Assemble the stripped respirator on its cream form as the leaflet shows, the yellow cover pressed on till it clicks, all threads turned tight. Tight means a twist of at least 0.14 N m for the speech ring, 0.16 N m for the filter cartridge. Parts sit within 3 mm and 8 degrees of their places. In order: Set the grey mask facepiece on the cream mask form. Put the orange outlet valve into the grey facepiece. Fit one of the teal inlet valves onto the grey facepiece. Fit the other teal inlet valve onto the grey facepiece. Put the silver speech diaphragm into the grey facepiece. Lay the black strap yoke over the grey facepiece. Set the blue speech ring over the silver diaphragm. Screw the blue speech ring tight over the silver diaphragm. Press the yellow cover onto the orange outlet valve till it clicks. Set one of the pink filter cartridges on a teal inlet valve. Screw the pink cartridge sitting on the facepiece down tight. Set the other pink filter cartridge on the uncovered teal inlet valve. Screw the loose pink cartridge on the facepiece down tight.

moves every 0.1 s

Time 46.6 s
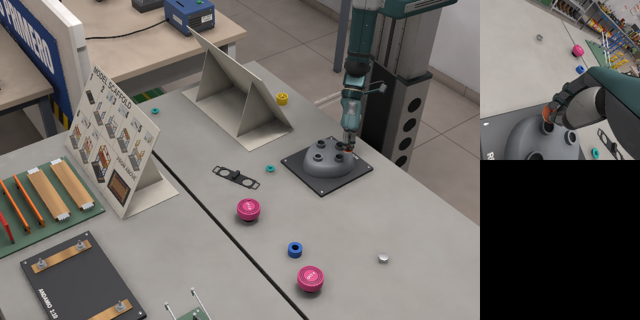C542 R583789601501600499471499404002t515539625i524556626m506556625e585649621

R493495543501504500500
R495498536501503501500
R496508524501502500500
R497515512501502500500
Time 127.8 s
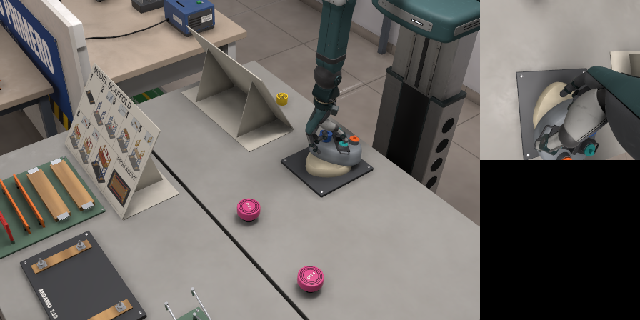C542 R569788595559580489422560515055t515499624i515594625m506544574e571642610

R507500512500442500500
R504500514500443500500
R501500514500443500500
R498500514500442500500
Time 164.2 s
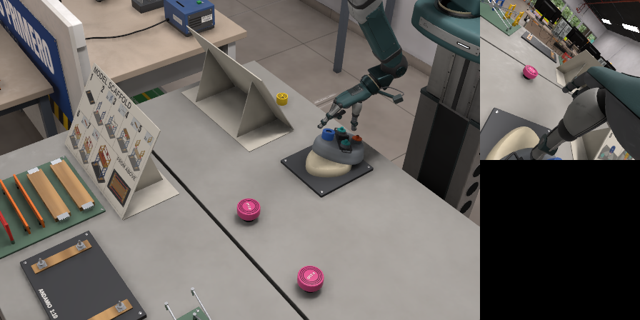C542 R573775600473595486409470472072t515488623i515606623m506544574e575652604

R512533529492514499500
R517523533493515499500
R522512536495515499500
R523507534497513499500
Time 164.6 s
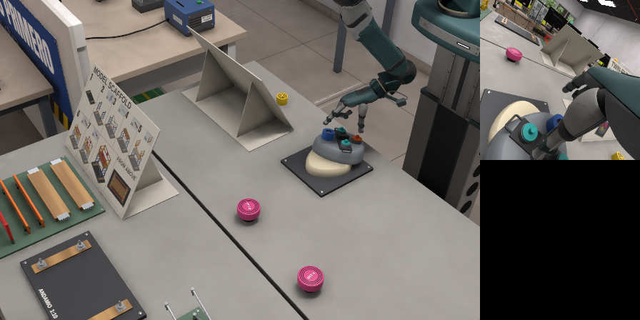C542 R581783614471594483405470496072t515488623i515606623m506544574e570672616

R520508528499511499500
R514512519499508499500
R508515511500505499500
R503510505
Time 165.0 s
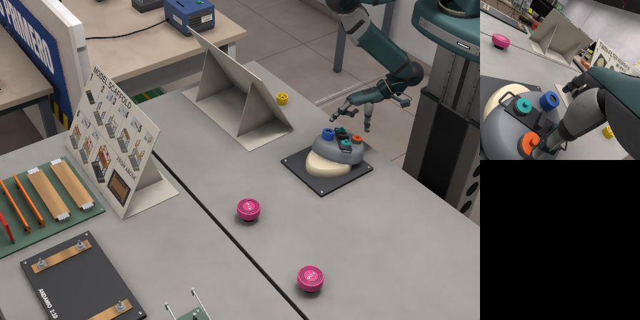C542 R587788621470594485404471506072t515488623i515606623m506544574e569682625

hold
R500500500
hold
hold
R500500500
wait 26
Rt499490496
Rt499487495
hold
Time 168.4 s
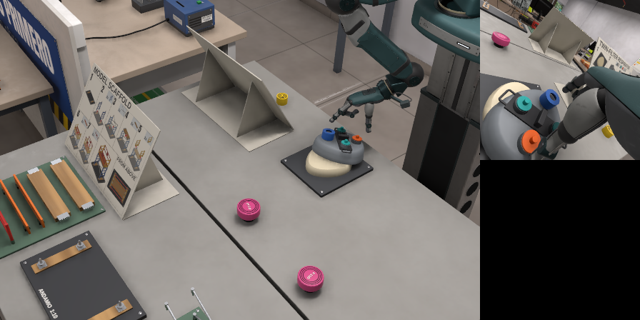C542 R587789622471594485404471506079t514481620i515606623m506544574e569683625

hold
hold
hold
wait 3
R498506498499500501500
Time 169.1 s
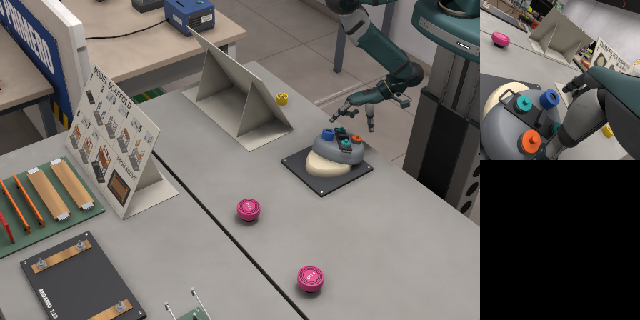C542 R587789622471594485404471506084t514476618i515606623m506544574e569683625

R497512497
R497514497499499501500
R497514497
R498513497500499500500
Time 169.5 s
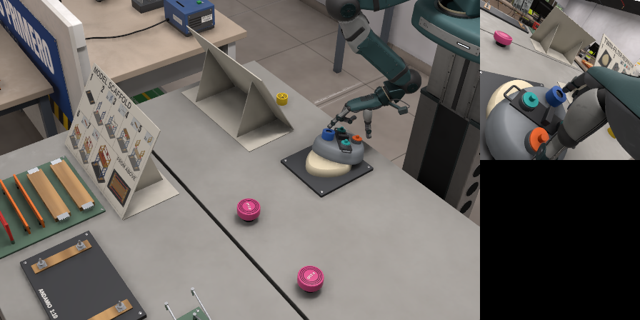C542 R586794620469594484405470506084t514475618i515606623m506544574e571688624

R499511498
R499506499
hold
R500500500500500500500
hold
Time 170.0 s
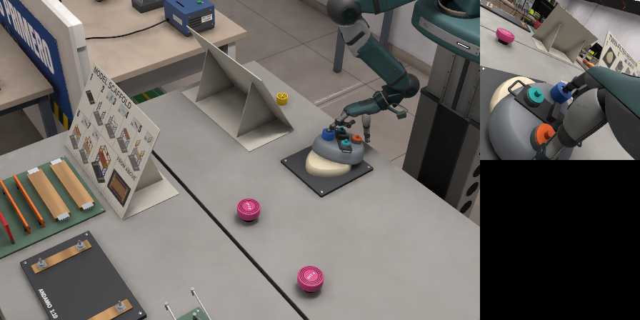C542 R585798620470594483405470505085t514475618i515606623m506544574e571690624

Rt501517507i500490502
Ri500488502
hold
Rt500504501i500496501
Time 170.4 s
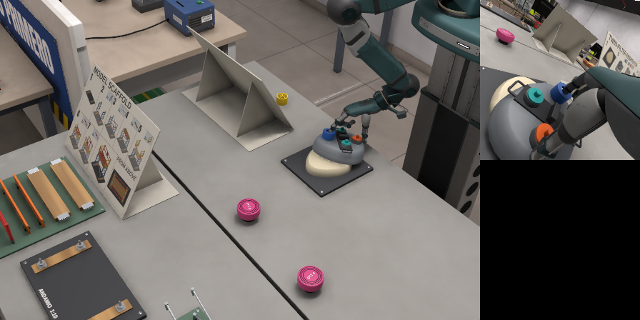C542 R585798620470594483405470505071t515485622i515599624m506544574e571690623

Rt500508503i500492502m500500499
Rt500513504i501486503m500500497
Rt500516504i501483502
Rm500500497
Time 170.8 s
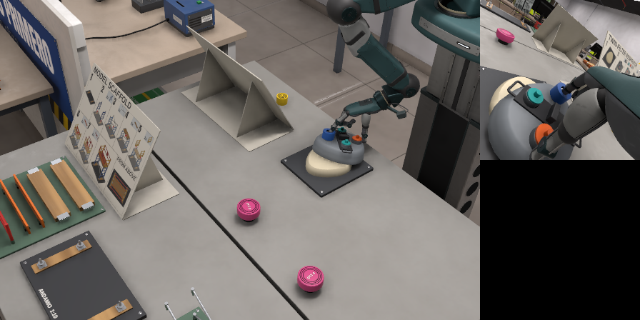C542 R585797620470594483405470505070t515486622i515598625m506544571e571690624

Rt500516504m500500497
Rm500500497
Rm500500497
Rm500500497
Rm500500497
Rm500500497
Rm500500497
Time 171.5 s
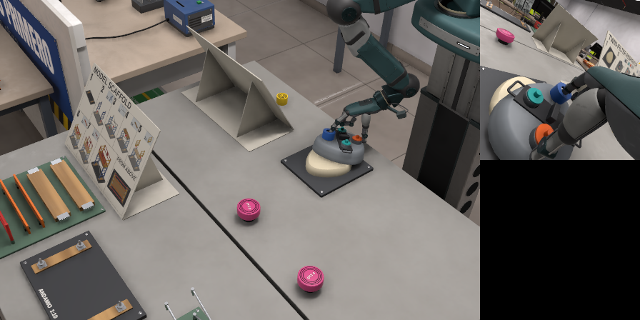C542 R585797620470594483405470505070t515486622i515598625m506544564e571690624

Rm500501498
Rm500501498
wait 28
Rt499515504
hold
hold
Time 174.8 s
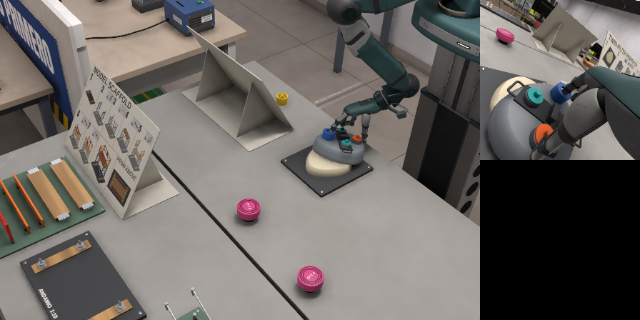C542 R585797620470594483405470505071t515485622i515598625m506545563e571690624

Rt500516504
hold
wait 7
R500500499
R499494499501499500500
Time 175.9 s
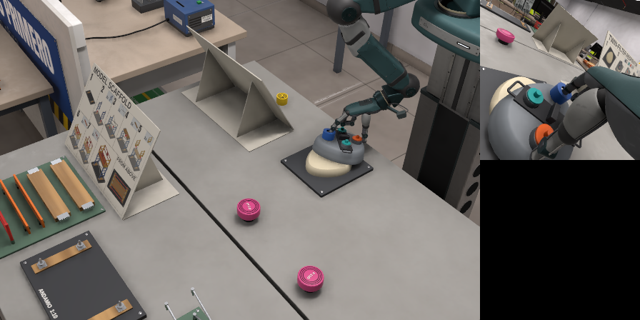C542 R585797620470594483405470505071t515486622i515598625m506545563e571690623

R498488498502498500500t500515504
R497485495504495500500
R495486493506493500500
R494488492507492500500
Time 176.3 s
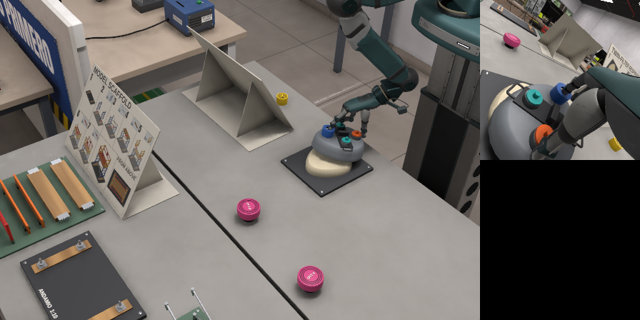C542 R583791618471595488405470495071t515485622i515597625m506545563e570683621

R494491491507491499500
R494494491507491499500i500485502
R495495491507491499500
R495496491507491500500
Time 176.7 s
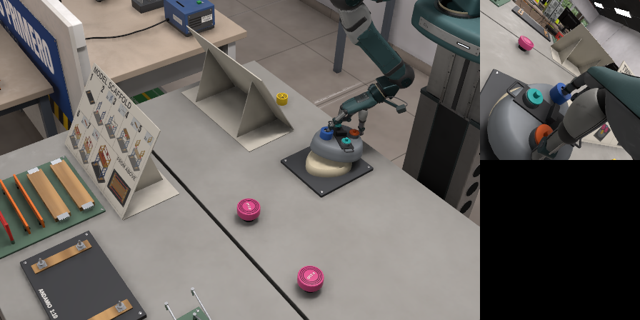C542 R581789614474596495406473478071t515485622i515597625m506545563e570675616

R495496491507492500500
R495497491507492500500
R494497491507491500500
R494497491507491500500t501515504
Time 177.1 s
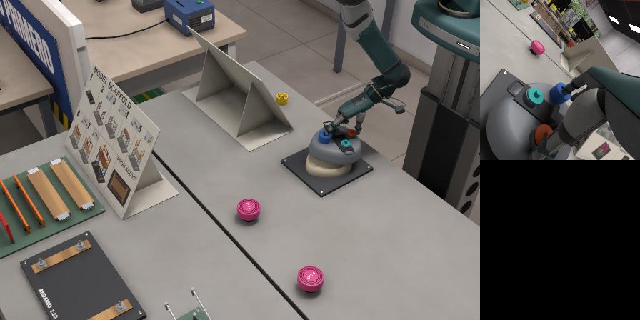C542 R578788610474597502410476463071t515485622i515597625m506545563e571669612

R495497491507492500500
R495498491506492500500
R494498491507491500500t500515504
R495499491507491500500
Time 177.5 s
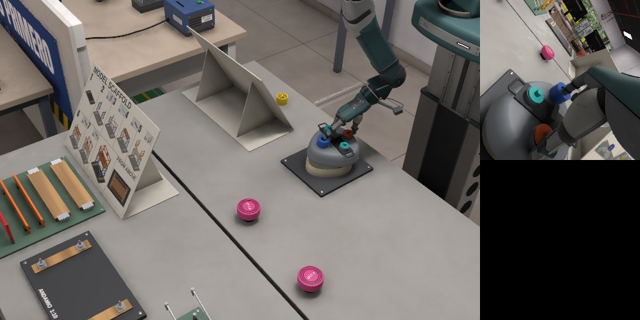C542 R576787607473596508415480451071t515486622i515597625m506545563e572664608

R496499492506492500500
R498499495
R499499498501498500500t499515504
hold
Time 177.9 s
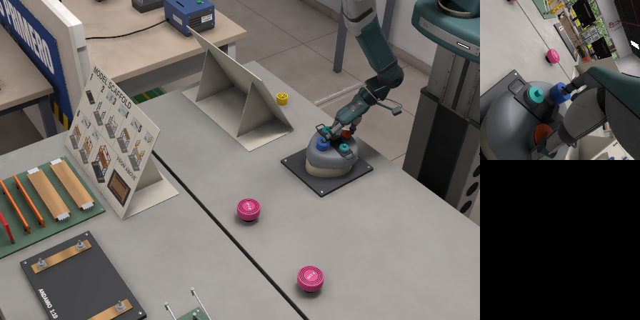C542 R575787605473596511419484443071t515485622i515597625m506545563e573662605

hold
hold
hold
hold
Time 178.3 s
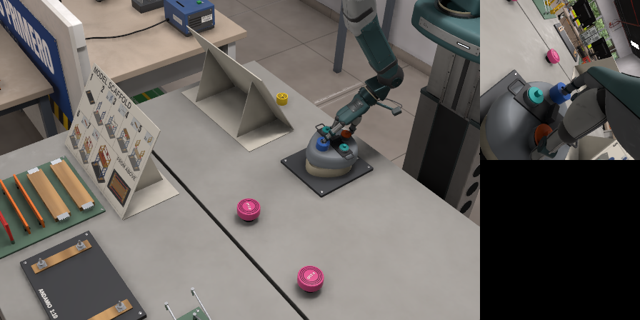C542 R575787605473596511419484443071t515485622i515597625m506545563e573662605

hold
hold
hold
hold
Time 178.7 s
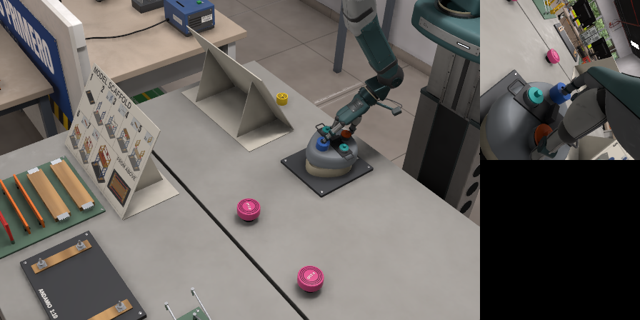C542 R575787605473596511419484443071t515485622i515597625m506545563e573662605

hold
hold
hold
hold
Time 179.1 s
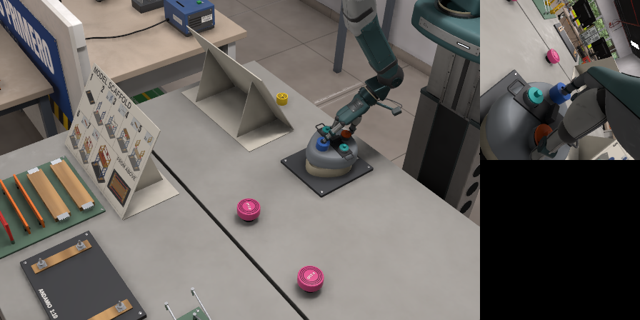C542 R575787605473596511419484443071t515485622i515597625m506545563e573662605

hold
hold
hold
hold
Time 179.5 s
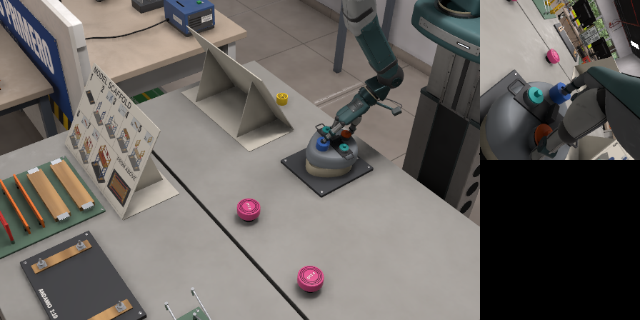C542 R575787605473596511419484443071t515485622i515597625m506545563e573662605

hold
hold
hold
hold
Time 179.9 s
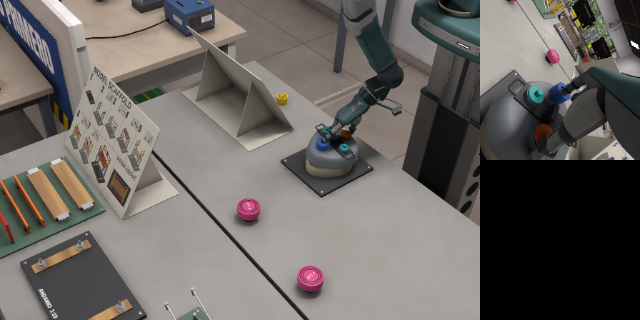C542 R575787605473596511419484443071t515485622i515597625m506545563e573662605

hold
hold
hold
hold
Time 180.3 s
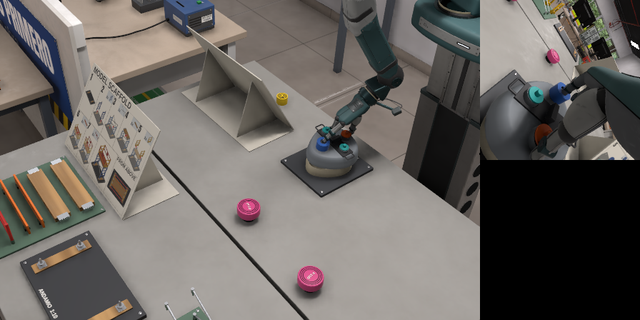C542 R575787605473596511419484443071t515485622i515597625m506545563e573662605

hold
hold
hold
hold
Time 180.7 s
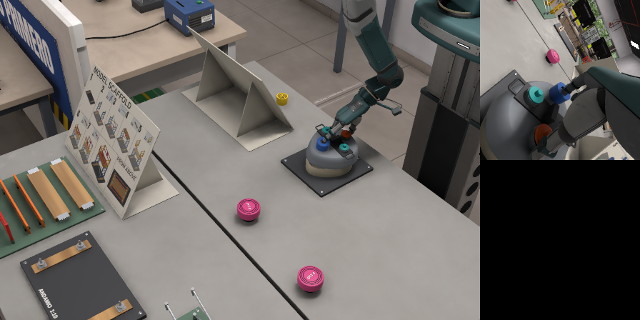C542 R575787605473596511419484443071t515485622i515597625m506545563e573662605

hold
hold
hold
R499503502501500501500
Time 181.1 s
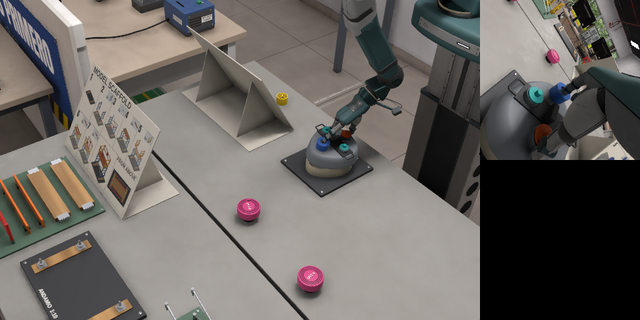C542 R575787605472595511419483443071t515485622i515597625m506545563e573662605

R498507504501499502500
R498509504501499502500
R499509503501499501500
R499508502501500501500
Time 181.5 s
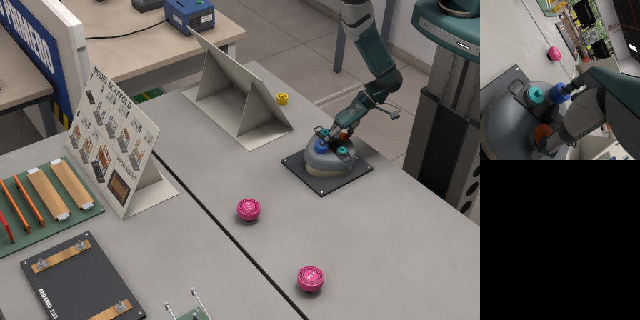C542 R574791607470595513420483442071t515485622i515597625m506545563e572666606

R500508501
R500509500
R500509500
R500509501
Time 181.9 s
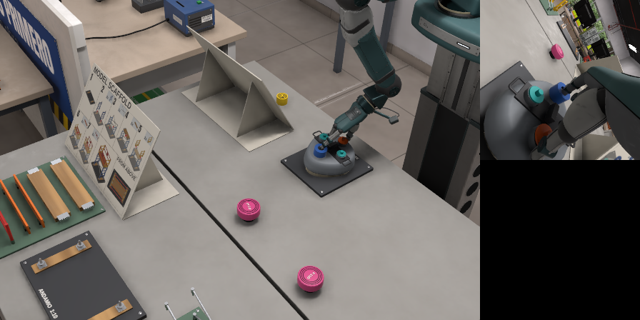C542 R574796607470594513420483442071t515485622i515597625m506545563e572671607

R500509501
R499508502500501500500
R498507503
R498507503500501500500
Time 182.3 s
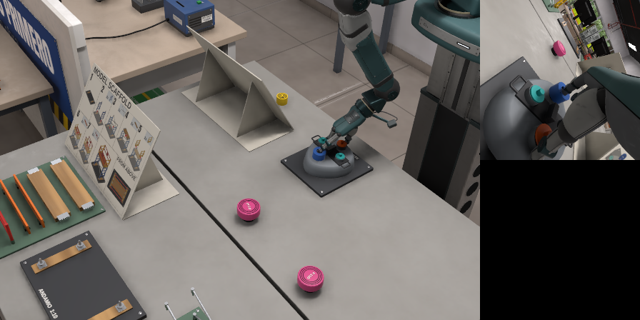C542 R573799608470594514420483443071t515485622i515597625m506545563e572674608

R498507503500501500500
hold
Ri501484502
hold
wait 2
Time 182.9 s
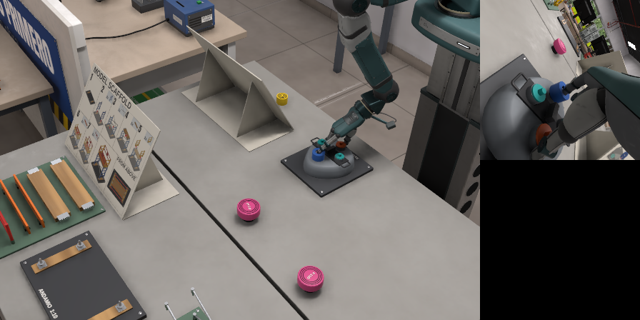C542 R573801608470594514419482444071t515485622i515598625m506545563e572676609

hold
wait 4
Rt499491496i500499500
Rt499488494i500499500
Rt499488494i500499500
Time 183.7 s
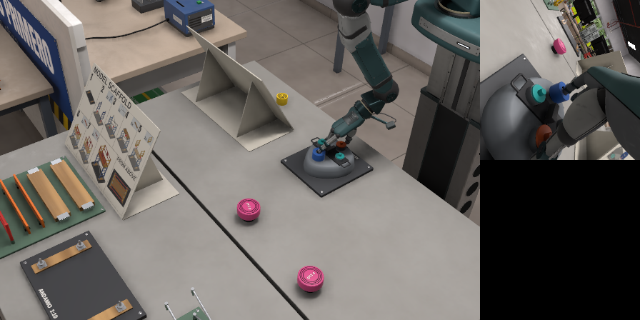C542 R573801608470594514419482444079t514477618i515598625m506545563e572676609

Ri500500501
Rt500500501i500499500
Ri500499500
Rt500503502i500499500
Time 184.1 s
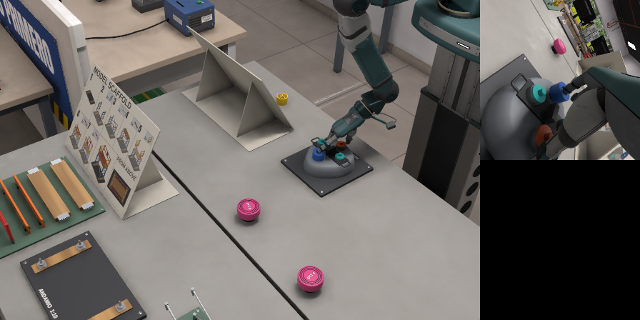C542 R573801608470594514419482444080t514477619i515598625m506545563e572676609

hold
hold
R499499500
R498497499
R498495499
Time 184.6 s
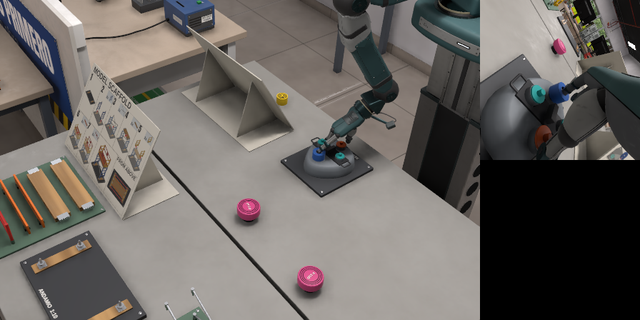C542 R573800608470594514419483444080t514477618i515598625m506545563e572675608

R499492499
R499489499i500501500
R499487499
R497487498
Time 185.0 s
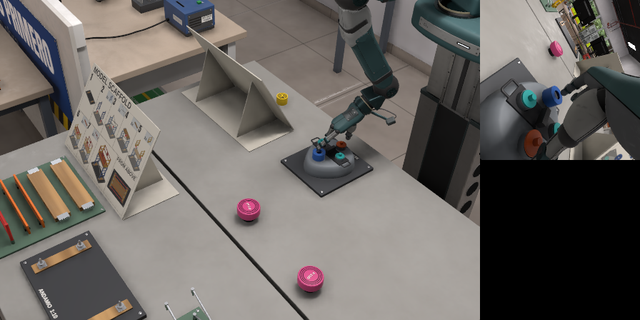C542 R572796608470594514419482444080t514476618i515599625m506545563e572670608

R496489498500499500500
R497493498
hold
hold
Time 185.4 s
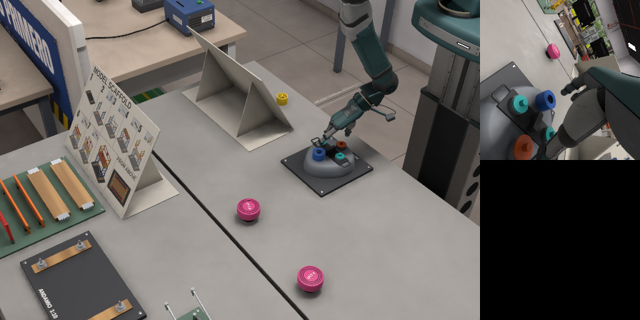C542 R571792607470594514420483443081t514476618i515599625m506545563e572667608

hold
R497500499498502498500t501523506i500488500m500499512
R494500498497504496500
R494500497497504495500i500489500
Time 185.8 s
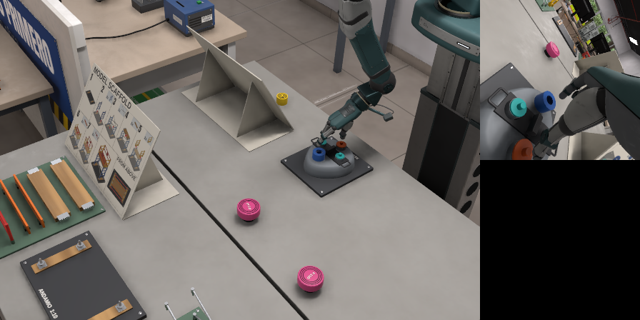C542 R570793606474596512417484447056t514494623i515588625m506543573e572665608

R494500497497504495500t501512502i500489500
R494500496497504495500i500495500
R494501497497504495500i500496500
R494501497497505496500t500502498i500497500
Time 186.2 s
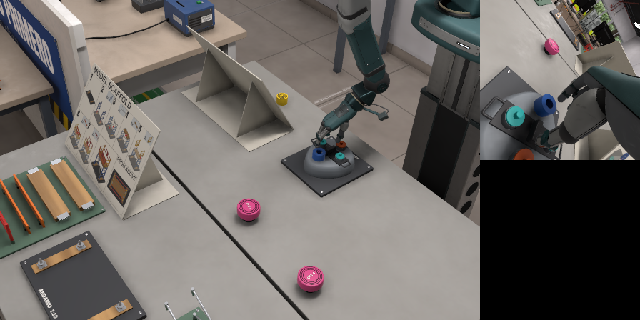C542 R567793605482598509413488453044t515503625i515581626m506544574e572661608

R494500497497505495500t500506499
R494500497497504495500t500509500
R494500496497504496500t500506500
R494500496497505496500t500508500i501489499m500500499
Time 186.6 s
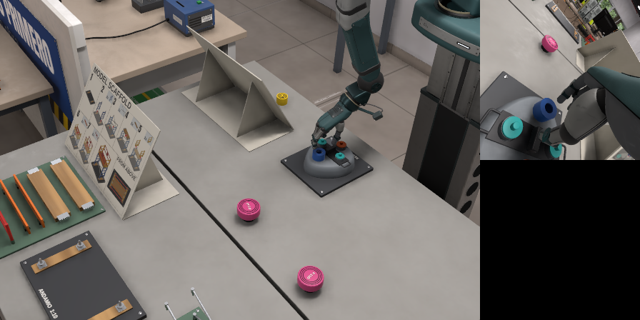C542 R565793603489599505409492459035t515511625i515578626m506544574e572658608

R494501497497505495500t499502500i501500500m500500499
R494501497497505495500t500503500i500502500m500499500
R493500497497505495500m500500501
R493500497498504496500
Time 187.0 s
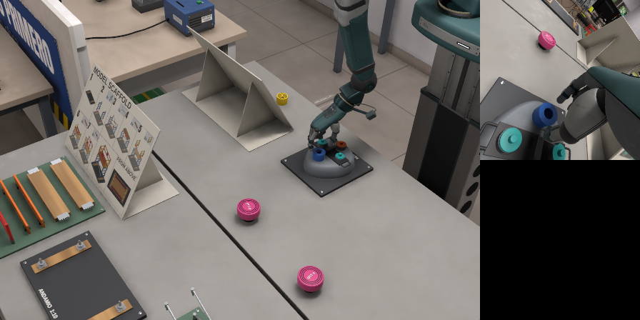C542 R563794602496600502406497466031t515514625i515578626m506543574e573655608

R495500497498504496500
R497500498
hold
hold
hold
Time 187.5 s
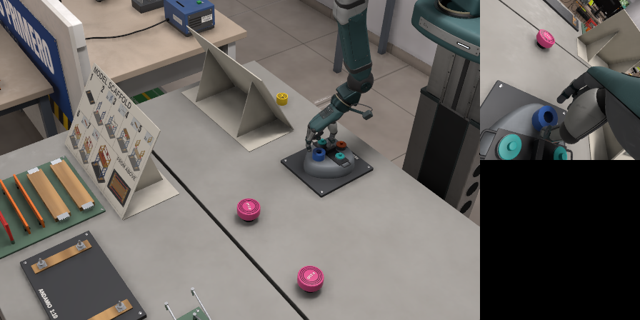C542 R561794601500600500405500469031t515515625i515578626m506544575e573654608

R500506500
R501511500500501499500
R501512501
R500510500500500500500
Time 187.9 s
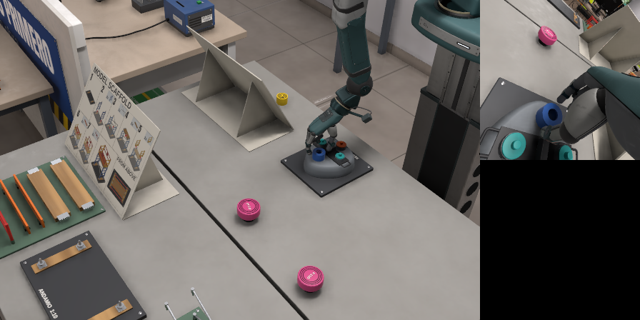C542 R561797601501600500405501470031t515515625i515578626m506544575e572658608

R500506500
hold
hold
R500504500t500506500i500495500
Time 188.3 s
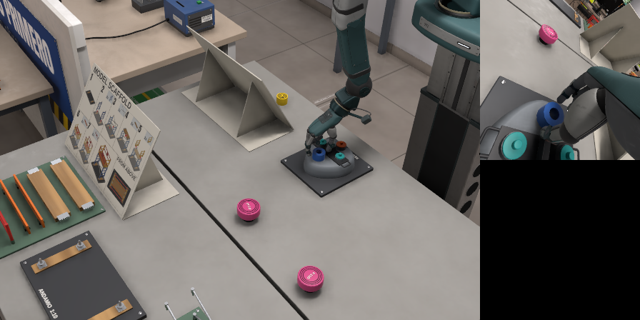C542 R561798601501600500405501470031t515515625i515578626m506544575e572658608

Rt500506500
Ri500495500
Ri500494500
Rt500505500i500494500
Rt500501500i500498500
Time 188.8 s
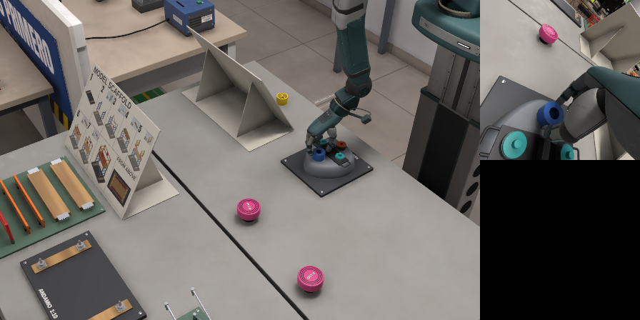C542 R561798601501600500405501470027t515516625i515572626m506544575e572658608

Rt500506499i501495499m500500499
Rt500512498i501490497m500500497
Rt501518497i502484496
Rm500500497
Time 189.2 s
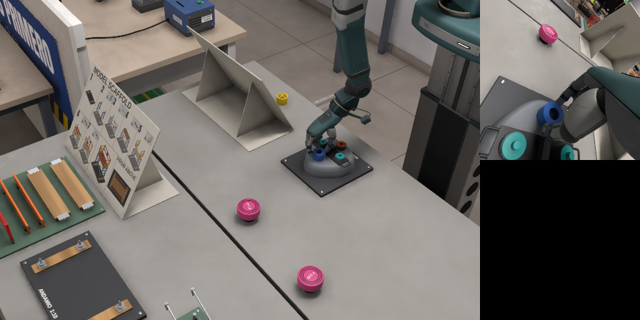C542 R561799601501600500405501470022t515520624i516570625m506544572e572659608

Rt501515497i502485496m500500497
Rm500500497
Rm500500497
Rm500500497
